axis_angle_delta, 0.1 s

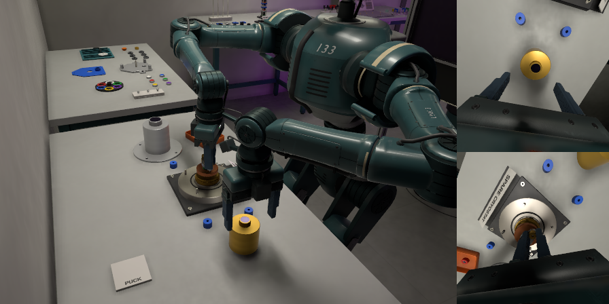R 394 12 99, 1 0 -100, 60 80 0, 14. L 393 240 98, 0 0 -100, -100 0 0, 90. Base. Camera 676 739 593, -36 -78 -51, -91 40 2

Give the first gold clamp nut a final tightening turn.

right position: 0.0 0.0 0.0; rotation: 0.00 0.00 -1.00 7.2; gripper: 0.0
left position: 0.0 0.0 0.0
